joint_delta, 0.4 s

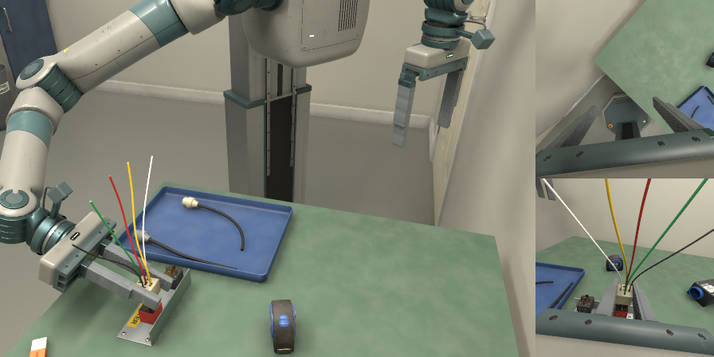R joints 134 129 -142 90 135 -57 -92, 389 -600 91, 74 55 -37, 60 -80 1, 30. L joints 127 -1 -127 116 -63 45 -87, 440 -49 230, 0 0 -100, 0 -100 0, 128. Torso joints 759. Camera 903 -774 618, -68 51 -53, 60 80 0

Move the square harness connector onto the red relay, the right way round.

R507503499497491498504470
